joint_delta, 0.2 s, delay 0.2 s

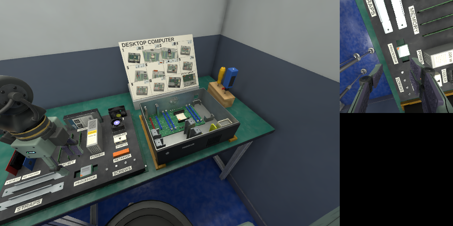R joints -99 105 67 126 -115 -99 75, 522 186 128, 0 1 -100, 96 -30 0, 53. Torso joints 613. Base. Camera 232 -30 513, 67 -26 -69, -36 -93 0

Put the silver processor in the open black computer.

R514471515502531495666497 B500500500
